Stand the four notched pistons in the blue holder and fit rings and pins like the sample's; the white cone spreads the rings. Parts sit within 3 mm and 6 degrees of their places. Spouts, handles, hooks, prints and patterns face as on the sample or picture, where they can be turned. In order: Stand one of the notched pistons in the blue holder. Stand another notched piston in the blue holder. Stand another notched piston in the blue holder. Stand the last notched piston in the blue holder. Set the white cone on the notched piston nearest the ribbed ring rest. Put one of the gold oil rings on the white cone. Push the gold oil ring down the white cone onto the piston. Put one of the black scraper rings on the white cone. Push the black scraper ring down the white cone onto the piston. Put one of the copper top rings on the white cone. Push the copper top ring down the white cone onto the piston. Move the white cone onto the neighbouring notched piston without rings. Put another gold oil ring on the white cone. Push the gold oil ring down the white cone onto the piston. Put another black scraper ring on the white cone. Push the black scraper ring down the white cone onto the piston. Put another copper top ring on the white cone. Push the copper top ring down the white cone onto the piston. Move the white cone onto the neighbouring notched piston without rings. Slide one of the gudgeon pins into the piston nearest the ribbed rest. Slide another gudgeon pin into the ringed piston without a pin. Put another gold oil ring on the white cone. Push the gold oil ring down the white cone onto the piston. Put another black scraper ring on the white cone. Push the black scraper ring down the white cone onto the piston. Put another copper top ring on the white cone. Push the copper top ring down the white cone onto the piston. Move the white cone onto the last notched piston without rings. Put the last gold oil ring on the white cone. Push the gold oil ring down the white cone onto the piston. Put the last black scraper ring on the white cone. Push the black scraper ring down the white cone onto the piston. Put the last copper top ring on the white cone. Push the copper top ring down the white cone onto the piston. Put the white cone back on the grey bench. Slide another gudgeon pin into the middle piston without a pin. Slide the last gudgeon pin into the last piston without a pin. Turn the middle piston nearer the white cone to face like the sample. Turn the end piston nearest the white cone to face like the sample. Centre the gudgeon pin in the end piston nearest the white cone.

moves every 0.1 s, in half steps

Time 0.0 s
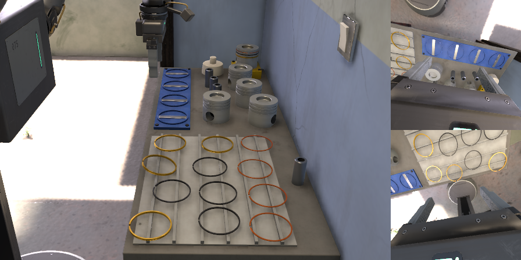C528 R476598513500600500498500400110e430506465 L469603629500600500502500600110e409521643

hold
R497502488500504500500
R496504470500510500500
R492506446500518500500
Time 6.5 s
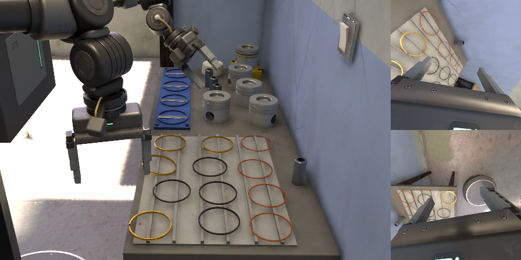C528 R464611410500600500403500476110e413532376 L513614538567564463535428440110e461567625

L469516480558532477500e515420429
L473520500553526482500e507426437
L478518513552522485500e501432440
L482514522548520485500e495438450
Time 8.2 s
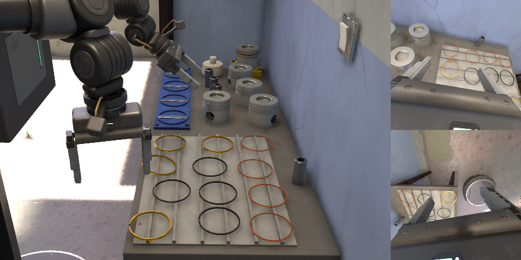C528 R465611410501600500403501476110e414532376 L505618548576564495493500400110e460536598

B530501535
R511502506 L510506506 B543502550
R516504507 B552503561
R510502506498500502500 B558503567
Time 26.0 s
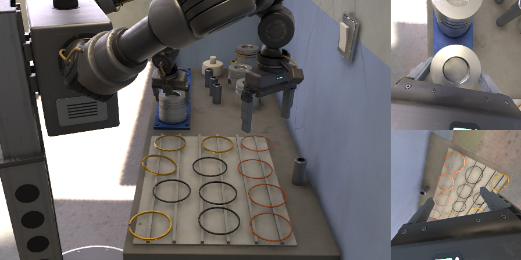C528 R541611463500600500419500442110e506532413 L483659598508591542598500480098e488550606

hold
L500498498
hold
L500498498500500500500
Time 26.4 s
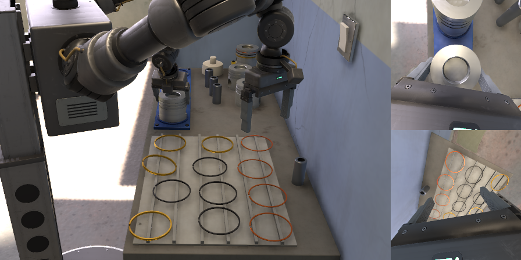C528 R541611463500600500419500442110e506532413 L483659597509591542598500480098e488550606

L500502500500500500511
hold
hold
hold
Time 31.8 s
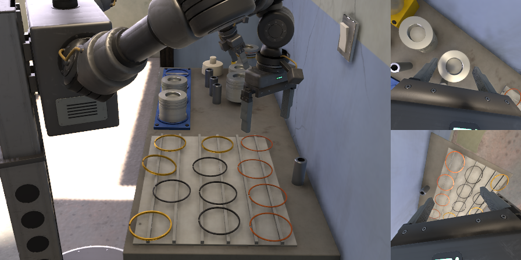C528 R541611463500600500419500442110e506532413 L544638640540590515539498408082e463556654

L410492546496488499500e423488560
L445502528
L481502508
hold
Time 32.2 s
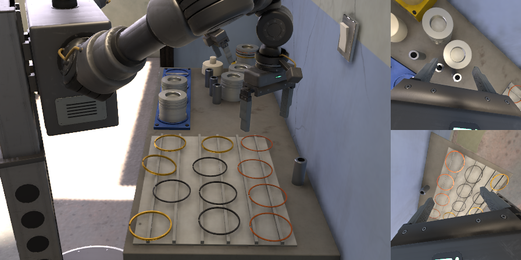C528 R540611463500600500419500442110e506532413 L532637646541590515543496410082e453555662

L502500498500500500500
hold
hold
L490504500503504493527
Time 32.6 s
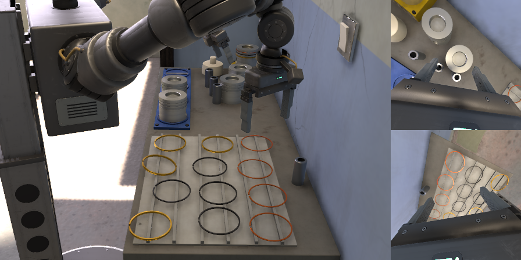C528 R541611463500600500419500442110e506532413 L532637646541590515543496410082e453555662

L483510496505508485500
L474514493507512478500
L468516493509516474500
L466516493510518471500
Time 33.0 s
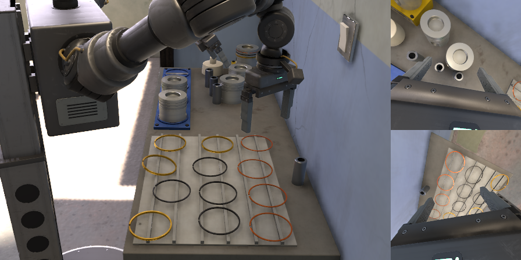C528 R541611463500600500419500442110e506532413 L527639645555582516535495406109e444559669

L465514491510516471500
L465516491510516471500
L465514489510516471500
L465514489508516472500
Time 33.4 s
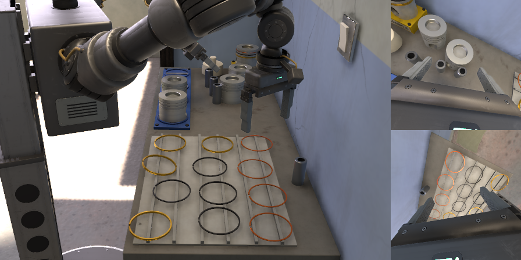C528 R541611463500600500419500442110e506532413 L520642643572568515523497403109e430570677

L465514491509516474500
L472512494507514478500
L479506496506510482500
hold
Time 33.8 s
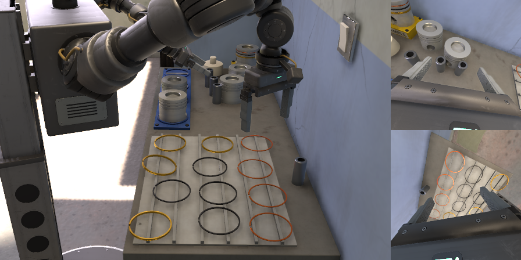C528 R541611463500600500419500442110e506532413 L514645641582556511514499401109e415583682

hold
hold
hold
L513500501499502506500
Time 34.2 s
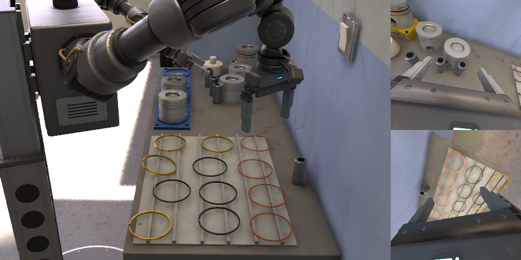C528 R541611463500600500419500442110e506532413 L514645641584554511512500401109e414584682

L527500502500506516500e547458492
L543498501499508525500e568442483
L554498503499508531500e580436474
L558498504499510535500
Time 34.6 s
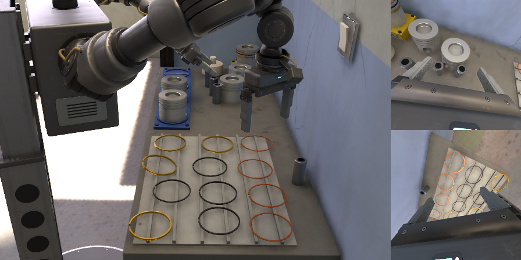C528 R541611463500600500419500442110e506532413 L522645642575566506507501400109e426574679

L555496506500510537500
L555494506499510535500
L554498505499510535500
L554506503501508533500
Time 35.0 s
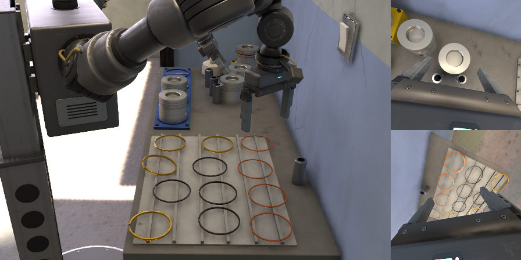C528 R541611463500600500419500442110e506532413 L534644643555583500499500400109e444565670

L548516502501508531500
L529526502500506520500
L513528501
L502518502
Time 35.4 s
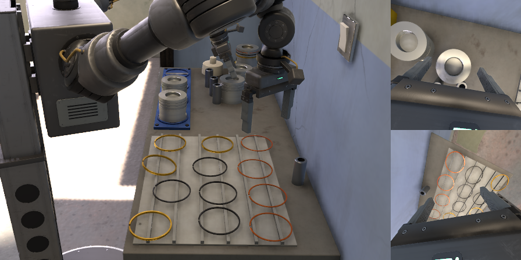C528 R541611463500600500419500442110e506532413 L541648643542591498495500400109e456565663

L498506502500500500500
hold
hold
hold
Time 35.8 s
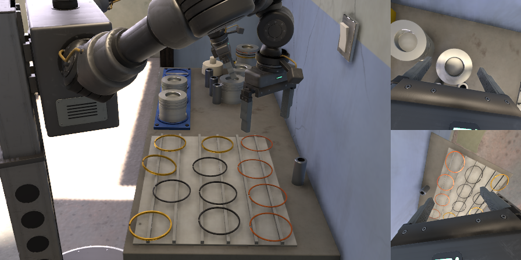C528 R541611463500600500419500442110e506532413 L541650644542591498495500400109e456565663

hold
L500516500
L502532500
L502544500
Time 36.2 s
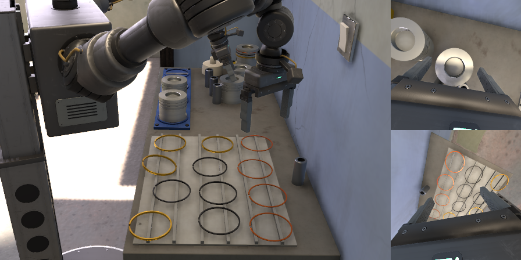C528 R541611463500600500419500442110e506532413 L541652644542591498495500400109e457567663

L502546500
L500540500
L500530500e506516499
L498516500e502504500
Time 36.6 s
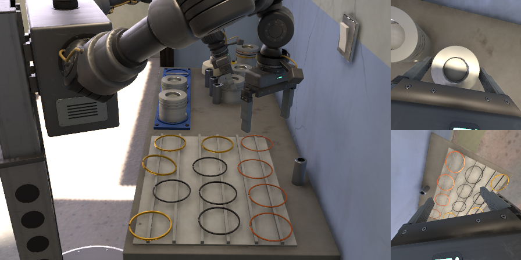C528 R541611463500600500419500442110e506532413 L541661644542591498495500400109e458572662

hold
hold
L500498500500500500473
L500500500
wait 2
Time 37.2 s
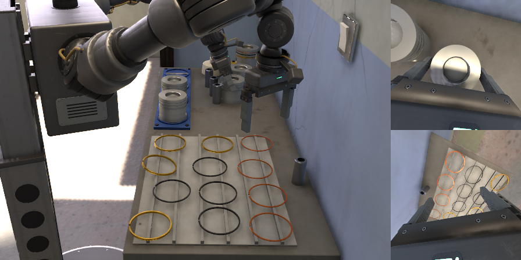C528 R541611463500600500419500442110e506532413 L541662644542591498495500400109e459572662

hold
hold
hold
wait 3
L500480500
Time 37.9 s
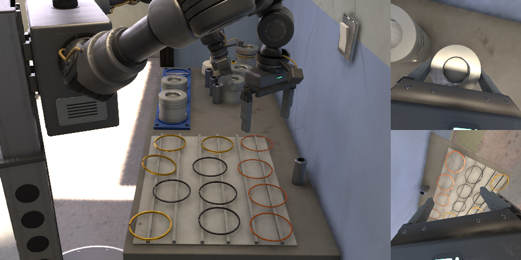C528 R541611463500600500419500442110e506532413 L541662644542591498495500400098e459572662

L500458500
L502424500
L498400498
L498388498
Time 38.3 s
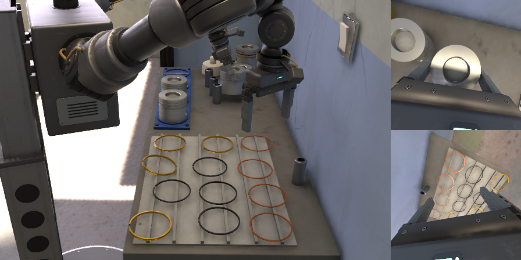C528 R541611463500600500419500442110e506532413 L541652644542591498495500400098e456565663

L496390501500498498500
L481396508500496498500e469438501
L463406518498494498500
L437438530496488499500
